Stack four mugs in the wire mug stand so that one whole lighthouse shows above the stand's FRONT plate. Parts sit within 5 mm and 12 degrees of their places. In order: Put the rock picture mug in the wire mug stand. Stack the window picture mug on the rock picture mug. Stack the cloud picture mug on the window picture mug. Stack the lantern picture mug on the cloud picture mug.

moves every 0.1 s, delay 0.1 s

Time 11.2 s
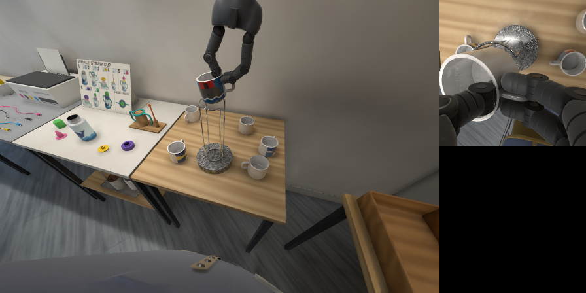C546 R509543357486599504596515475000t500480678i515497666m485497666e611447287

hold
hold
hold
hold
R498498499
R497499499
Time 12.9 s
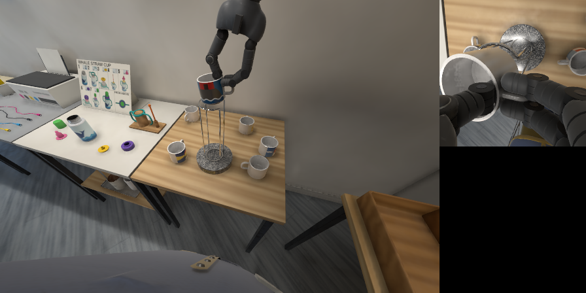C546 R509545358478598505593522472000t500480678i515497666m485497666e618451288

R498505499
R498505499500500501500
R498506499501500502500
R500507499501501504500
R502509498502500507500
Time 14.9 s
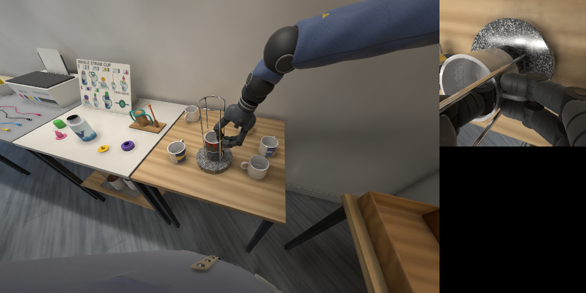C546 R510608357466594508589535472000t500480678i515497666m485497666e634490311

R499511499
R499507499
R499504500
R499502500
hold
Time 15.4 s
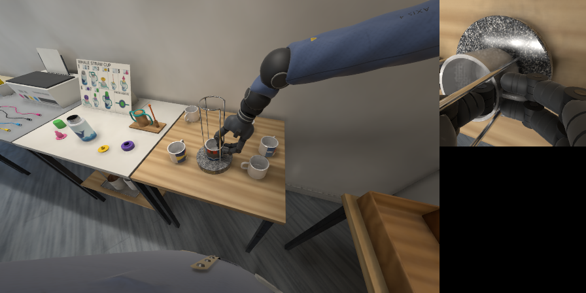C546 R510616357466594508589535472000t500480678i515497666m485497666e634495314

hold
Rt500489500i500509506m500508506
Rt500492497i500512506m500510506
Rt500493497i500514507m500513507
R499500499t500490498i500506504m500506504
Rt500485501i500499503m500501503
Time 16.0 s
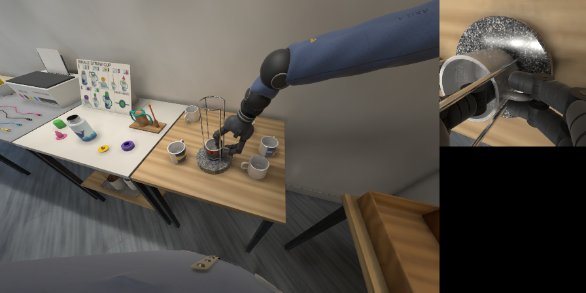C546 R510616357465593508589535472011t500473676i515507672m485506672e634495314

Rt500486501m500498502
Ri500497502
Rt500497500i500499501m500498500
hold
hold
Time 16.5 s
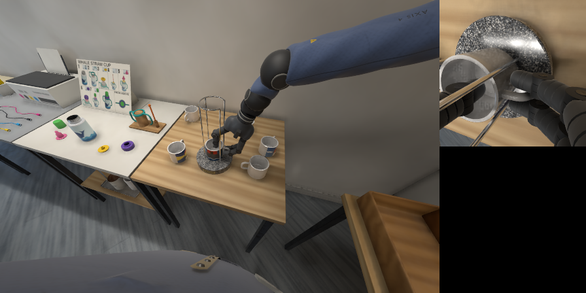C546 R510616357465593508589536472027t500457677i515506676m485506675e634495314

R501491499i500500499
R504483498
R510475496
R517472493e517485476
R528473491t500501500e524486469
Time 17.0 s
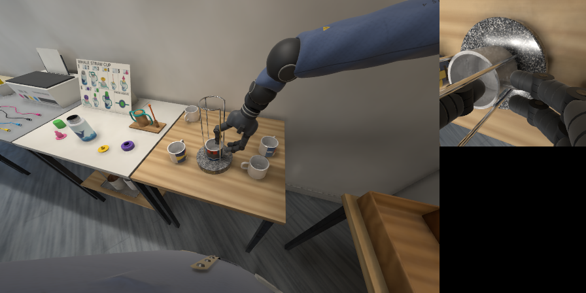C546 R513608356465593509589536472027t500457677i515506675m485506675e637492310

R535479488e531492466
R533485489500501500500i500500501e530497469
R526491490500504499500e523499476
R515494490499511499500e513497483
R507496487499519498500e507498490
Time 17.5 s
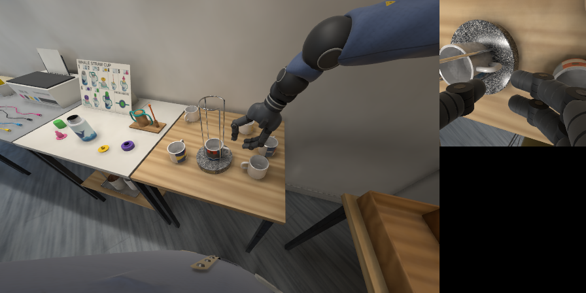C546 R529600351466593511588536468026t500458677i515507676m485506675e650487295

R502497485499529498500e501500498
R500498483499536498500e492492502
R498499483499538498500e481482506
R496499485498537497500e471477510
R495500487498538498500e464475513
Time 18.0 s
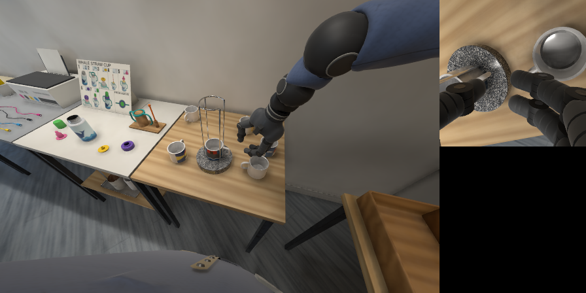C546 R531599344479594525556533424026t500458677i515506676m485506675e647482293

R494500489498539498500e459474515
R494500490498539499500e455475516
R493500493497541499500e453478517
R493500495497542499500e453482517
R493500499497544500500e456487517
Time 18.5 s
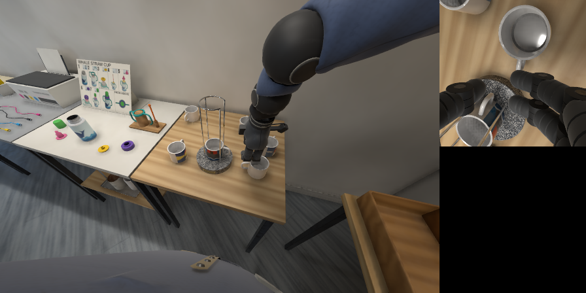C546 R529599339501596528491528404026t500458677i515506676m485506675e625468301

R494500502497546500500e461492516
R496500505497547501500e468498515
R497500508498547501500
R500499510498547501500e485505512
R503500512498547502500e490503507
